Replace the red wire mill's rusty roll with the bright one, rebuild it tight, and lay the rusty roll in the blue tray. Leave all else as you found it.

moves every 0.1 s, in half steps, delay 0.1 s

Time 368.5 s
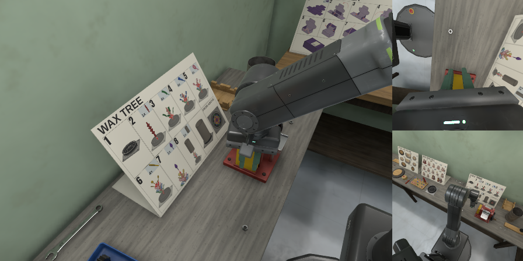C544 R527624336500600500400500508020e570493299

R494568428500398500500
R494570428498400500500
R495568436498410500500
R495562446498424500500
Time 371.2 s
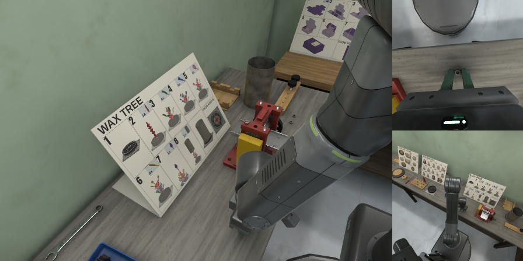C544 R525653315500600500447500415020e544506295

hold
hold
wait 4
R502480504500496500500
R505460512500486500500
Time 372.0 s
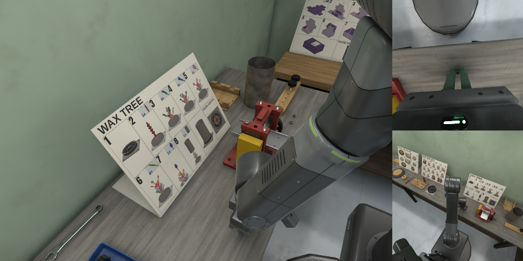C544 R525652315501600500447500415012e544506295

R512442529500466500500
R519430549500446500500
R523420563500430500500
R526420569500422500500
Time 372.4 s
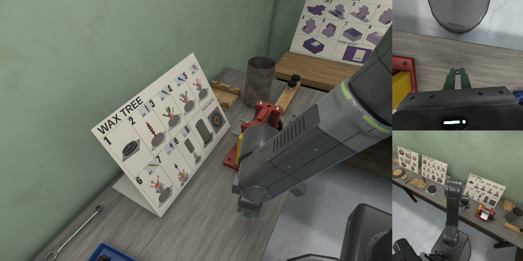C544 R528637324500600500482500402012e561496298

R526422573500416500500
R526424577502412500500
R528426579502410500500
R528430579502410498500
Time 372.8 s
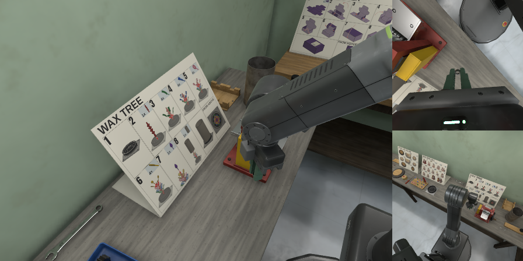C544 R534621340499600499544500410012e577491300

R528432581502408498500
R528436583502406500500
R526450577500412500500
R521466565502424498500
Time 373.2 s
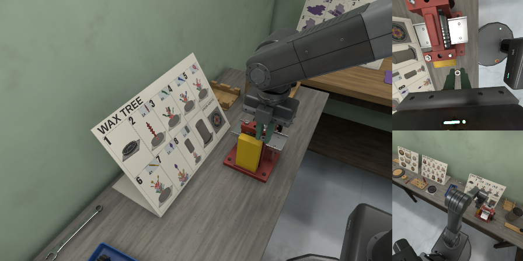C544 R539607357499600499590500457012e584490302

R514488543502448498500
R509504524502470500500
R505508510500486500500
R502504502500496500500
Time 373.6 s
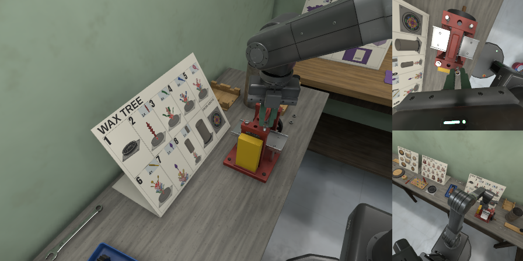C544 R541607364500600500598500483012e583490305

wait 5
R500498498
hold
R500500498
R500500498
hold
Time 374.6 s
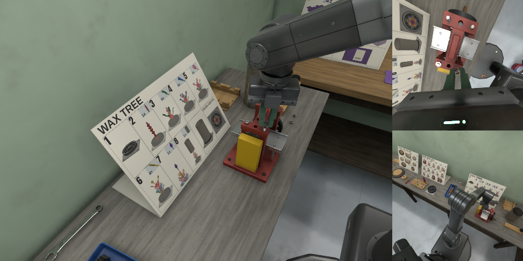C544 R541607364500600500598500482012e583490305

hold
R500504498
R500508498
R502512500
R502512500
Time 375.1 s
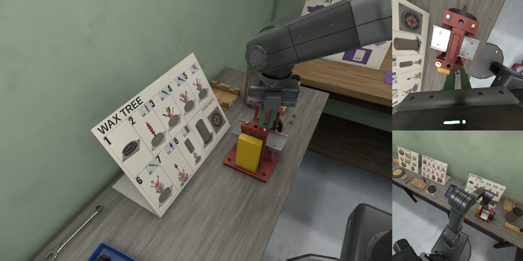C544 R541608364500600500598500482012e582491306

R502510498
R500506498
hold
R500498498
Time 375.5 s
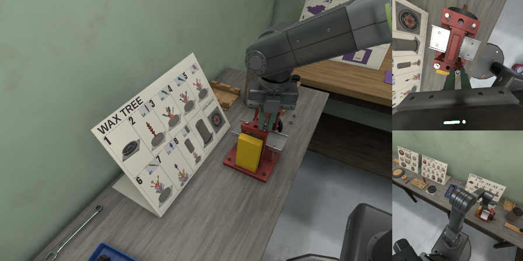C544 R541610364500600500598500482012e581491306

hold
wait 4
R500498498500546500500
R500498498500592500500
R500500498500610502500
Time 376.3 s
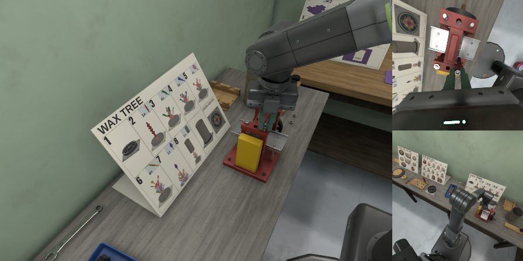C544 R541610364500600500592500461012e581491306

R500500498500612502500
R500498498500612500500
R500498498500612500500
R500498498500610500500
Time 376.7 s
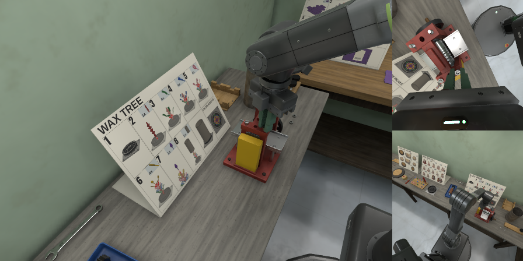C544 R541610364500600500533500406012e581491306

R500498498500610500500
R500498498500612500500
R500498498500612502500
R500498498500612502500
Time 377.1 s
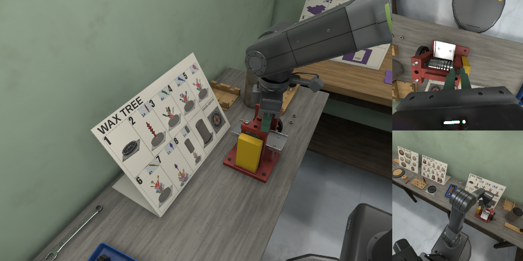C544 R541610364500600500453500412012e581491306

R500498498500612500500
R500498498500612500500
R500500498500612500500
R500500498500612500500
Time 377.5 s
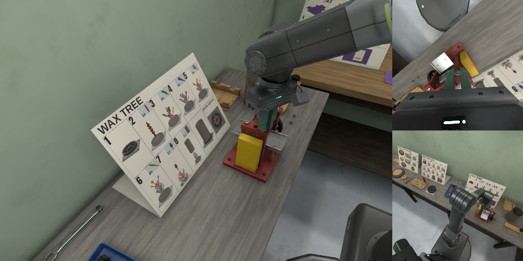C544 R541610364500600500403500475012e581491306

R500500498500612502500
R500498498500612502500
R500498498500612500500
R500498498500612500500
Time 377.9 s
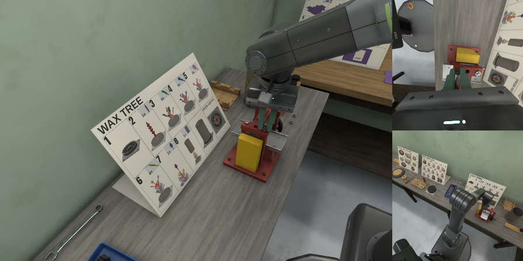C544 R541610364500600500416500555012e581491306

R500498498500610500500
R500498498500610500500
R500498498500612500500
R500498498502612500500
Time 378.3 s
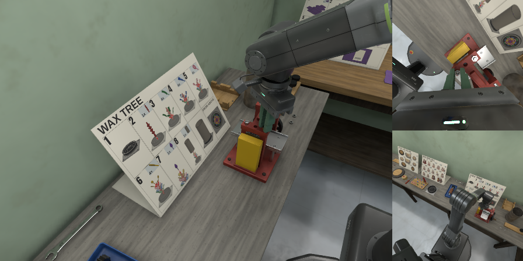C544 R541610364500600500483500599012e581491306

R500498498502604500500
R500498498500566500500
hold
R500498498500504500500
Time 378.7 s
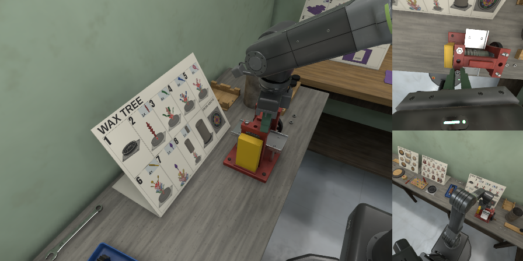C544 R541610364500600500542500591012e581491306

hold
hold
R500498498500500500510
R500498498500500500508
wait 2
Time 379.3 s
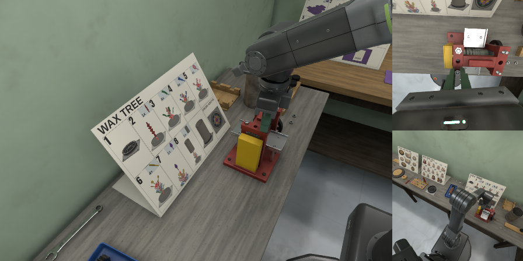C544 R541610364500600500543500590020e581491306

hold
hold
R502500500500492500500
R502500500500452502500
R500500498500408502500
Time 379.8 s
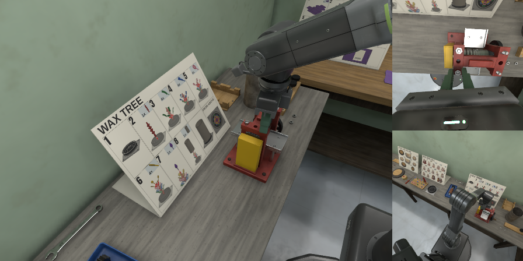C544 R541610364500600500537500593020e581491306

R500498498500386500500
R500498498500382500500
R502500500500382500500
R502500500500382500500
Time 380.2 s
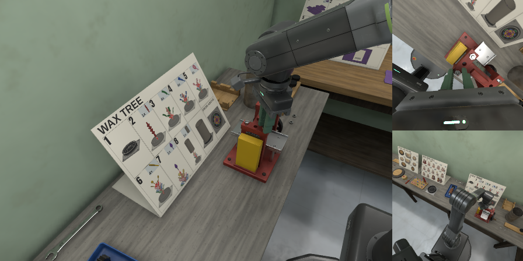C544 R541610364500600500456500590020e581491306

R502500498500382500500
R500498498500382500500
R500498498500382500500
R500498500500384500500
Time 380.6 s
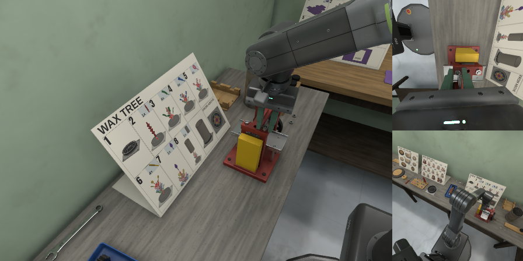C544 R541610364500600500406500534020e581491306

R502500500500384500500
R502500498500382500500
R502500498500382500500
R500498498500382500500
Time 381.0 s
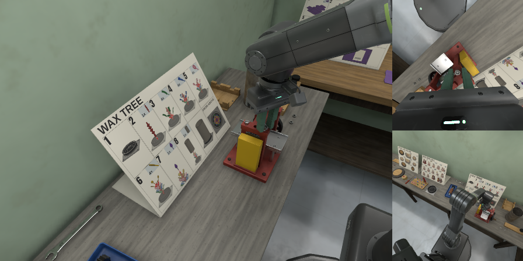C544 R541610364500600500419500441020e581491306

R500498500500382500500
R500500500500382500500
R502500498500382500500
R502498498500384500500
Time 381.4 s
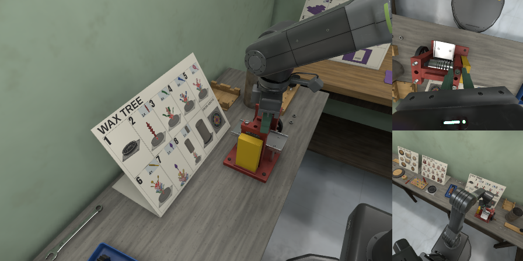C544 R541610364500600500493500400020e581491306

R502498498500384500500
R500500500500382500500
R500500500500382500500
R500498498500382502500
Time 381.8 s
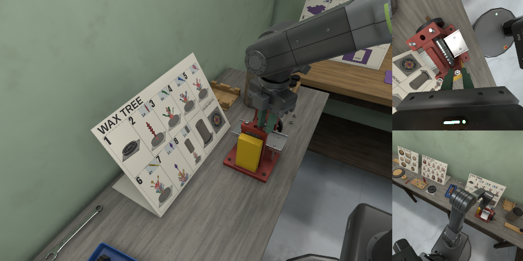C544 R541610364500600500572499431020e581491307

R502498498500382502500
R502500498500390500500
R500500500500432500500
R500498500500474500500
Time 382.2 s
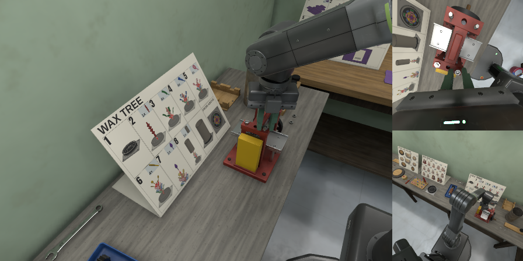C544 R541610364500600500600500504020e581491306

hold
hold
R500500498500502500486
hold
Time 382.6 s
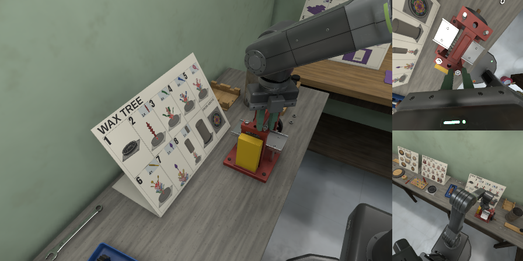C544 R541610364500600500600500509020e581491306

hold
hold
hold
hold
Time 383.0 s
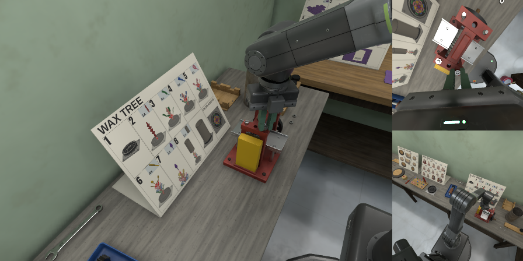C544 R541610364501600500600500508012e581491306

R500500498502508502500
R500500498502548502500
R500500498500592500500
R500500498500614500500
R500500498500616500500
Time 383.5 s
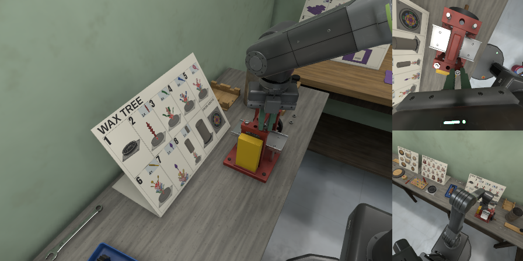C544 R541610364500600500593500464012e581491306

R500500498500616500500
R500500498500618500500
R500500498500618500500
R500500498500618502500
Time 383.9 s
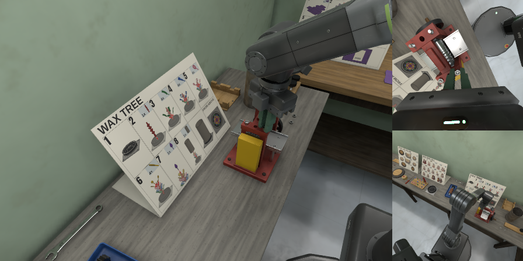C544 R541610364500600500532500405012e581491306

R500500498500618502500
R500500498500618500500
R500500498500618500500
R500500498500618502500
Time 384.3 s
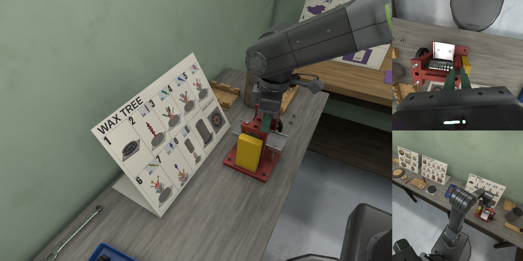C544 R541610364501600500448500414012e581491306

R500500498500618502500
R500500498500618500500
R500500498500618500500
R500500498500616502500
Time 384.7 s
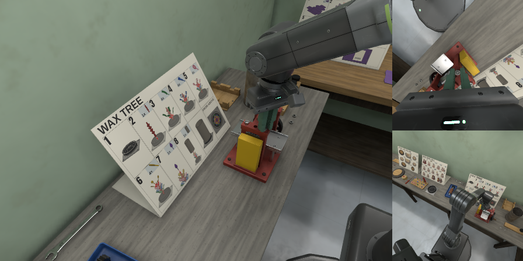C544 R541610364500600500401501485012e581491306

R500500498500616502500
R500500498500618502500
R500500498500618500500
R500500498500618500500
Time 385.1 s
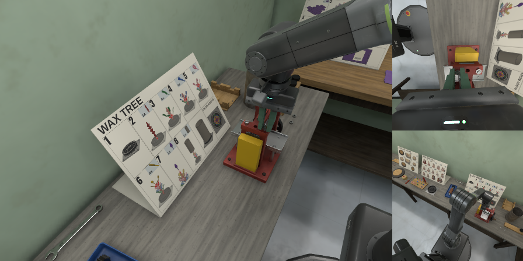C544 R541610364500600500418500557012e581491306

R500500498500618500500
R500500498500618502500
R500500498500618502500
R500500498500610500500
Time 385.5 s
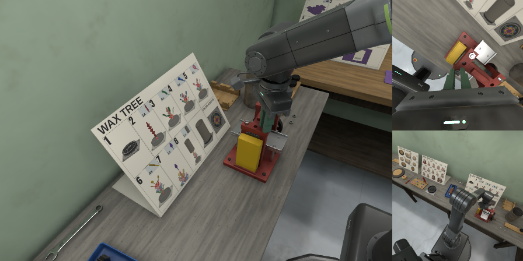C544 R541610364500600500502500600012e581491306

R500498498500570500500
hold
hold
hold
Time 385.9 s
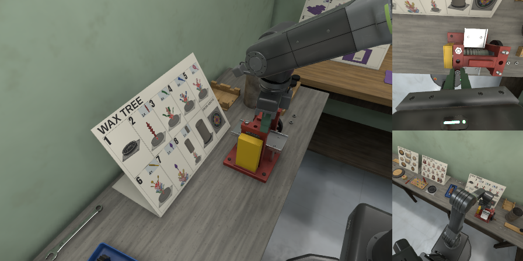C544 R541610364500600500543500590012e581491306

R500498498500500500510
R500498498500500500508
hold
hold
hold
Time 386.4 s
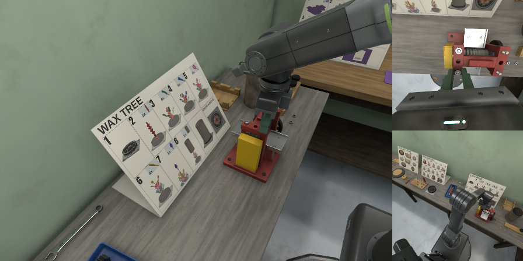C544 R541610364500600500543500590020e581491306

hold
R502500500500474500500
R500500500500428500500
R500500498500394500500
R500500498500384500500
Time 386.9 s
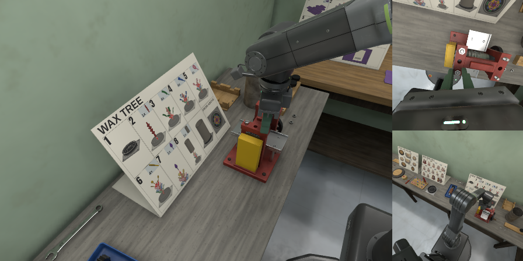C544 R541610364500600500520500598020e581491306

R502498498500382500500
R502498500500382500500
R502500500500382500500
R500500500500384500500
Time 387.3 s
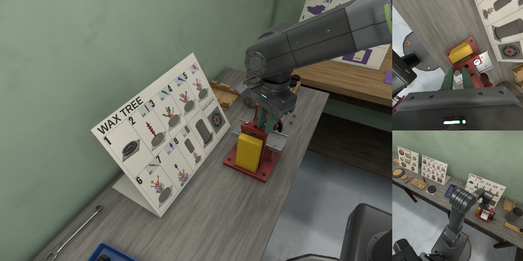C544 R541610364500600500430500571020e581491306

R500498498500384500500
R502498498500382500500
R502500498500382500500
R500500498500382500500
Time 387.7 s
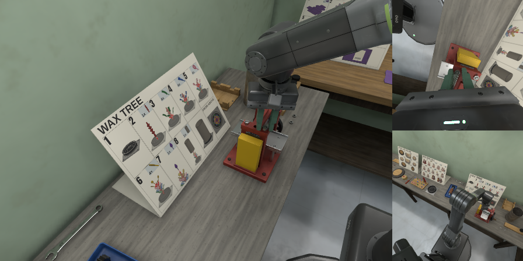C544 R541610364500600500400500492020e581491306

R500500498500382500500
R502498500500382500500
R502498500500382500500
R500498498500382500500
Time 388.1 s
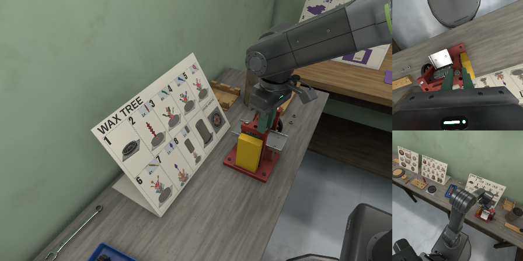C544 R541610364500600500442500418020e581491306

R500500498500382500500
R502500500500384500500
R502500500502384500500
R500498498502382500500
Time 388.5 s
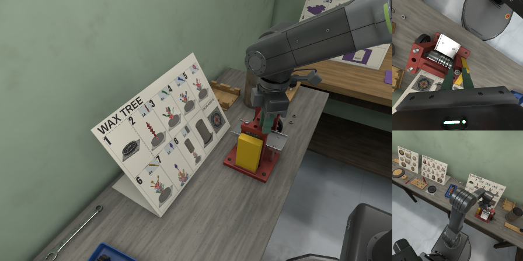C544 R541610364500600500525500403020e581491306

R500498498500382500500
R500498500500382500500
R502500500500382500500
R502500498500382500500
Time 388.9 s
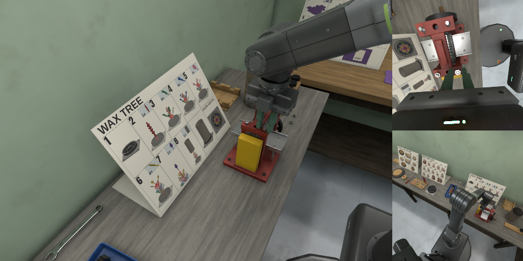C544 R541610364500600500590500457020e581491306

R502500498500408500500
R500498498500456500500
hold
hold
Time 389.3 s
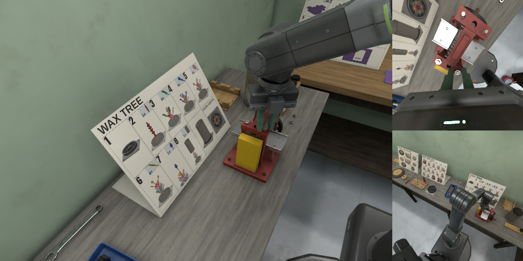C544 R541610364500600500600500508020e581491306

hold
R502500500500500500486
hold
hold
hold
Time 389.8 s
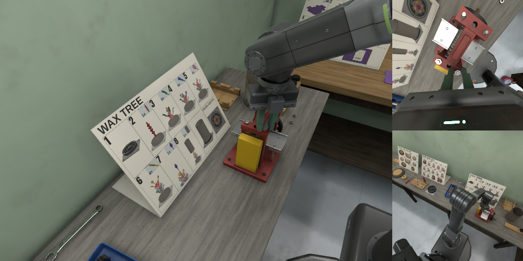C544 R541610364500600500600500508018e581491307

hold
hold
R500500498500526500500
R500500498500572500500
R500500498500604500500
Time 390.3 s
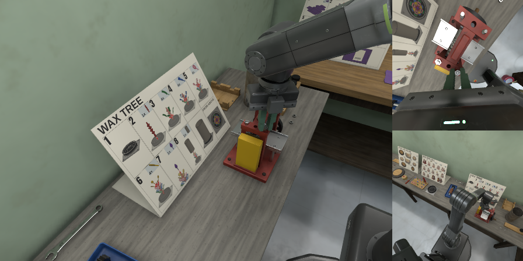C544 R541610364500600500600500494012e581491307

R500500498502616500500
R500500498502618500500
R500500498500618500500
R500500498500618500500
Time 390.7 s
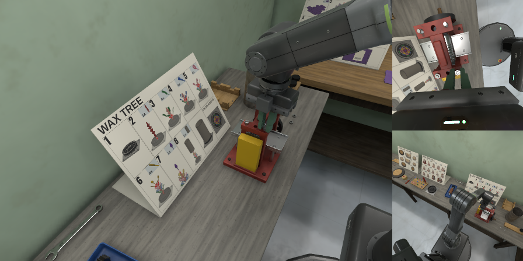C544 R541611364500600500561500421012e581491306

R500500498500618500500
R500500498500616502500
R500500498500616502500
R500500498500618500500
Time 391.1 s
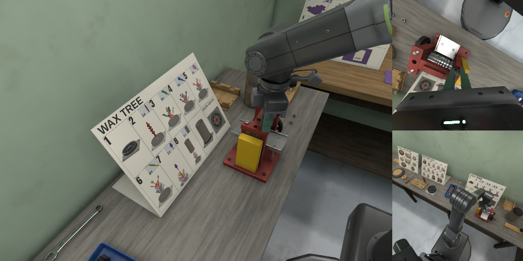C544 R541611364500600500489500401012e581491306

R500500498500618500500
R500500498500618500500
R500500498500618500500
R500500498500618500500
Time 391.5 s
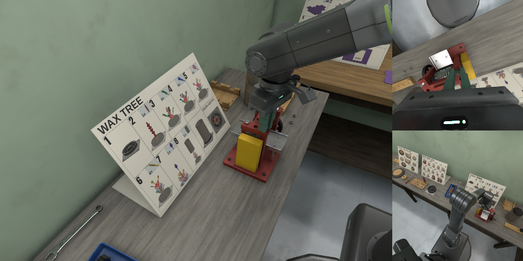C544 R541611364500600500411500454012e581491306

R500500498500618500500
R500500498500618500500
R500500498500616500500
R500500498500616500500
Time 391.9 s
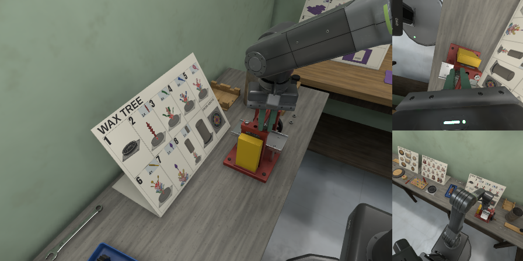C544 R541611364500600500408500538012e581491307

R500500498500618500500
R500500498500618500500
R500500498500618500500
R500500498500618500500
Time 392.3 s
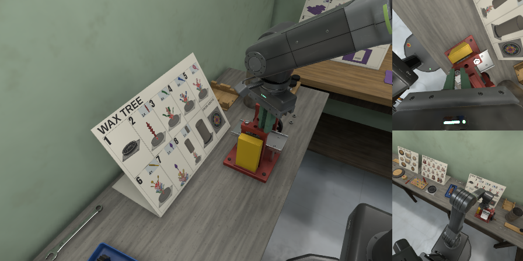C544 R541611364500600500470500595012e581491307

R500500498502618500500
R500500498502592500500
R500498498500544500500
R500498498500512500500
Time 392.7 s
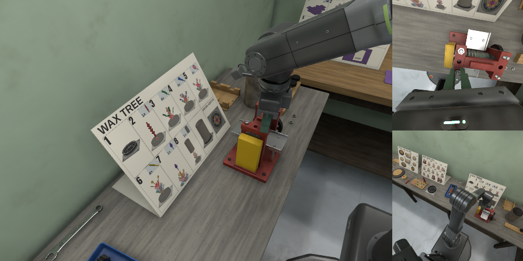C544 R541611364500600500541500591012e581491307

hold
hold
R500498498500498502510
R500498498500498502508
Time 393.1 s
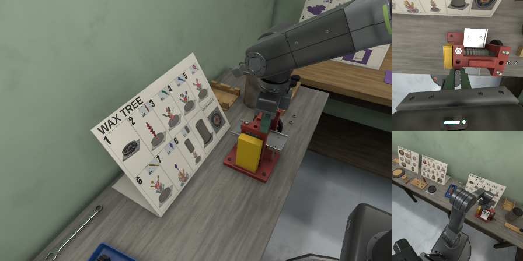C544 R541611364500600500543500590012e581491307

R500498498500500500500
hold
hold
hold
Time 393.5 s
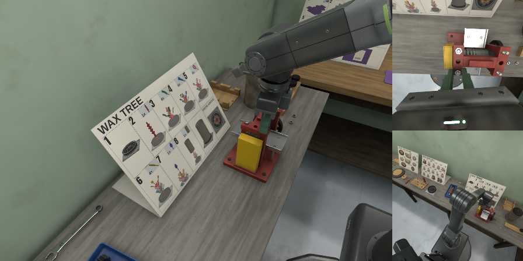C544 R541611364500600500543500590020e581491307

R502500500500474500500
R502500500500428500500
R500500498500394500500
R500500498500384500500
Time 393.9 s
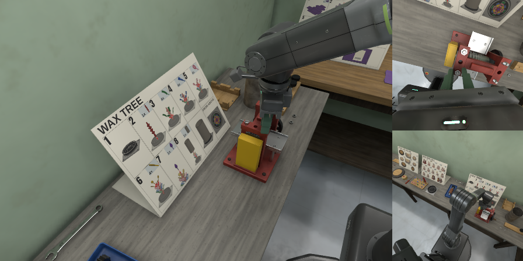C544 R541611364500600500499500600020e581491307

R502498498500382500500
R502498500500382500500
R502498500500382500500
R500500500500382500500
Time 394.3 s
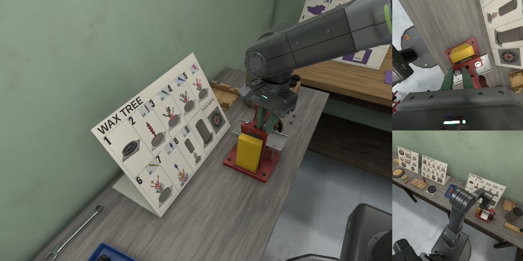C544 R541611364500600500430500571020e581491306

R500500498500382500500
R500500498500382500500
R502498498500382500500
R502498498500384500500
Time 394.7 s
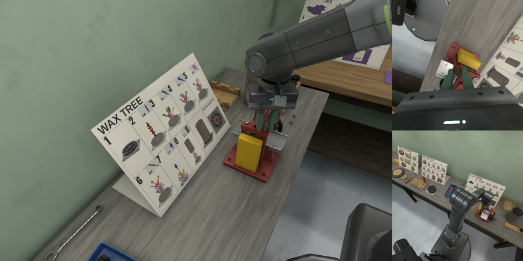C544 R541611364500600500402500481020e581491306

R502500498500384500500
R500500500500382500500
R500498500500382500500
R500498498500382498500
